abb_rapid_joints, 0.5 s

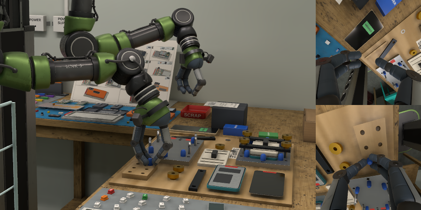R joints -39 -19 111 -31 -66 -127, 353 -66 36, 0 0 -100, -99 14 0, 4, tips 0 -11 145, 12 9 147, -12 10 147. L joints 36 -12 121 41 -100 108, 366 340 129, 0 0 -100, 68 -73 0, 28, tips 0 23 129, 12 -22 130, -12 -22 130. Torso joints 731. Base. Camera 669 -1224 411, -25 95 -20, 97 26 3
T_ROB_R: MoveAbsJ [-39.2,-18.6,110.8,-31.2,-65.7,-126.6], vmax, fine, tool0;
T_ROB_R: g_MoveTo 3.8;
T_ROB_R: Set_thumb [0.0,-11.1,145.2];
T_ROB_R: Set_index [11.5,9.5,146.6];
T_ROB_R: Set_middle [-11.5,10.2,146.6];
T_ROB_L: MoveAbsJ [36.0,-12.4,121.5,40.6,-100.1,107.6], vmax, fine, tool0;
T_ROB_L: g_MoveTo 28.4;
T_ROB_L: Set_thumb [0.0,23.2,129.1];
T_ROB_L: Set_index [11.5,-22.2,130.4];
T_ROB_L: Set_middle [-11.5,-22.2,130.4];
Set_torso [731.1];
Set_base [0.0,0.0,0.0];

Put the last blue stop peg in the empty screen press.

T_ROB_R: MoveAbsJ [-44.7,-14.4,113.0,-32.2,-74.1,-125.3], vmax, fine, tool0;
T_ROB_R: g_MoveTo 0.0;
T_ROB_R: Set_thumb [0.0,-7.6,144.2];
T_ROB_R: Set_index [11.5,6.6,145.4];
T_ROB_R: Set_middle [-11.5,6.9,145.2];
T_ROB_L: MoveAbsJ [36.0,-12.4,121.4,40.6,-100.2,107.6], vmax, fine, tool0;
T_ROB_L: g_MoveTo 28.8;
T_ROB_L: Set_thumb [0.0,23.4,129.2];
T_ROB_L: Set_index [11.5,-22.5,130.6];
T_ROB_L: Set_middle [-11.5,-22.5,130.6];
Set_base [0.1,-0.1,0.0];
